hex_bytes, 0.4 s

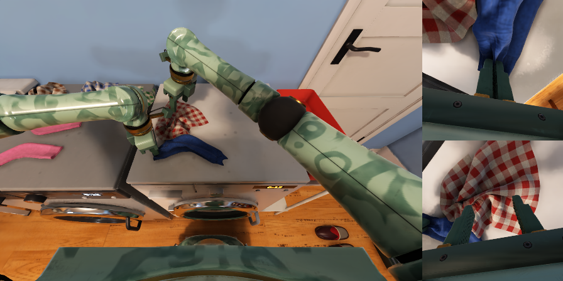R -120 350 424, -25 96 15, 53 0 85, 58. L -197 426 262, 1 100 -1, 39 -2 -92, 3. Base. Head 0 54. Camera 1294, 0 81 58, 100 0 0

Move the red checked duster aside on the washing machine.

85D7078389027F54B66B7800800800800800800FB6800800800800800
